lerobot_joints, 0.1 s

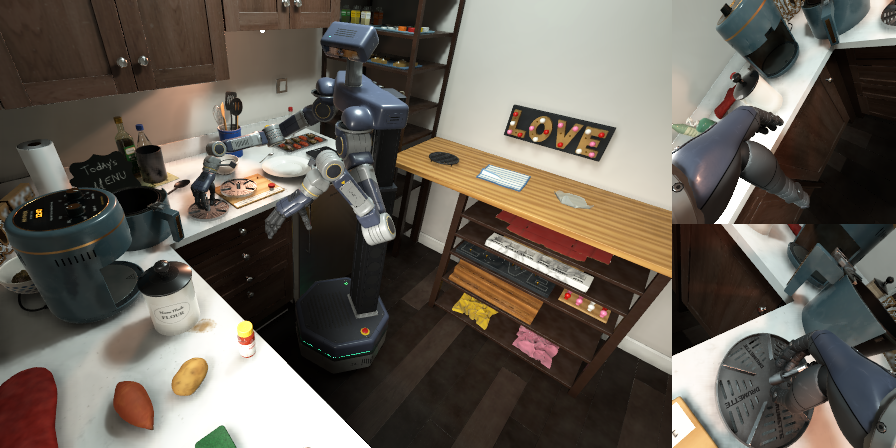R joints 26 58 -70 61 72 -55 -30, 613 -69 33, 1 4 -100, 60 80 4, 26, tips 15 26 124, 24 68 126, 6 67 125, -10 41 63, -22 40 57. L joints 97 47 -46 121 65 -106 -6, 331 414 210, 0 0 -100, -100 0 0, 96, tips 15 12 123, 21 -106 124, 4 -106 125, -13 -107 122, -28 -104 102. Torso joints 679. Base. Camera 439 1274 818, -23 -79 -56, -97 25 5
{"right_j1.pos": 26.0, "right_j2.pos": 58.2, "right_j3.pos": -69.9, "right_j4.pos": 60.7, "right_j5.pos": 72.3, "right_j6.pos": -55.0, "right_j7.pos": -30.2, "right_grip.pos": 27, "right_thumb_x.pos": 15.1, "right_thumb_y.pos": 26.4, "right_thumb_z.pos": 124.2, "right_index_x.pos": 24.2, "right_index_y.pos": 67.9, "right_index_z.pos": 125.9, "right_middle_x.pos": 5.8, "right_middle_y.pos": 67.0, "right_middle_z.pos": 125.2, "right_ring_x.pos": -9.6, "right_ring_y.pos": 41.0, "right_ring_z.pos": 63.3, "right_little_x.pos": -21.8, "right_little_y.pos": 40.0, "right_little_z.pos": 57.4, "left_j1.pos": 97.2, "left_j2.pos": 47.1, "left_j3.pos": -45.8, "left_j4.pos": 121.5, "left_j5.pos": 65.0, "left_j6.pos": -105.5, "left_j7.pos": -5.9, "left_grip.pos": 100, "left_thumb_x.pos": 15.0, "left_thumb_y.pos": 12.0, "left_thumb_z.pos": 123.1, "left_index_x.pos": 21.1, "left_index_y.pos": -105.7, "left_index_z.pos": 124.2, "left_middle_x.pos": 4.0, "left_middle_y.pos": -106.2, "left_middle_z.pos": 125.3, "left_ring_x.pos": -12.5, "left_ring_y.pos": -106.9, "left_ring_z.pos": 121.6, "left_little_x.pos": -28.1, "left_little_y.pos": -104.4, "left_little_z.pos": 102.2, "t1.pos": 678.8, "forward.pos": 0.0, "left.pos": 0.0, "turn_left.pos": 0.0}

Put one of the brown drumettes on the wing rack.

{"right_j1.pos": 26.1, "right_j2.pos": 59.0, "right_j3.pos": -69.5, "right_j4.pos": 61.5, "right_j5.pos": 72.3, "right_j6.pos": -56.0, "right_j7.pos": -29.3, "right_grip.pos": 28, "right_thumb_x.pos": 14.8, "right_thumb_y.pos": 25.6, "right_thumb_z.pos": 124.2, "right_index_x.pos": 23.8, "right_index_y.pos": 68.3, "right_index_z.pos": 125.9, "right_middle_x.pos": 5.8, "right_middle_y.pos": 67.1, "right_middle_z.pos": 125.1, "right_ring_x.pos": -9.6, "right_ring_y.pos": 41.0, "right_ring_z.pos": 64.2, "right_little_x.pos": -22.0, "right_little_y.pos": 40.2, "right_little_z.pos": 57.5, "left_j1.pos": 97.2, "left_j2.pos": 47.1, "left_j3.pos": -45.8, "left_j4.pos": 121.5, "left_j5.pos": 65.0, "left_j6.pos": -105.5, "left_j7.pos": -5.9, "left_grip.pos": 100, "left_thumb_x.pos": 15.0, "left_thumb_y.pos": 12.0, "left_thumb_z.pos": 123.1, "left_index_x.pos": 21.1, "left_index_y.pos": -105.7, "left_index_z.pos": 124.2, "left_middle_x.pos": 4.0, "left_middle_y.pos": -106.2, "left_middle_z.pos": 125.3, "left_ring_x.pos": -12.5, "left_ring_y.pos": -106.9, "left_ring_z.pos": 121.6, "left_little_x.pos": -28.1, "left_little_y.pos": -104.4, "left_little_z.pos": 102.2, "t1.pos": 678.8, "forward.pos": 0.0, "left.pos": 0.0, "turn_left.pos": 0.0}
